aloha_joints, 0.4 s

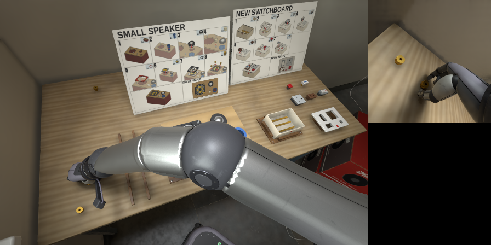R joints 101 -7 14 61 20 -6 -44, 626 15 19, 0 0 -100, 87 50 0, 19, tips 12 18 104, 12 62 105, 6 37 62, -8 33 56. Torso joints 817. Base. Camera 346 -8 630, 23 -47 -85, -82 -57 9
[1.767, -0.115, 0.240, 1.072, 0.354, -0.110, -0.768, 0.24, 0.012, 0.018, 0.104, 0.012, 0.062, 0.105, 0.006, 0.037, 0.062, -0.008, 0.033, 0.056, 0.817, 0.000, 0.000, 0.000]

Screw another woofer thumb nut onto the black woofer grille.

[1.766, -0.114, 0.241, 1.074, 0.354, -0.107, -0.769, 0.13, 0.012, 0.022, 0.104, 0.009, 0.052, 0.105, 0.006, 0.037, 0.062, -0.008, 0.033, 0.056, 0.817, 0.000, 0.000, 0.000]
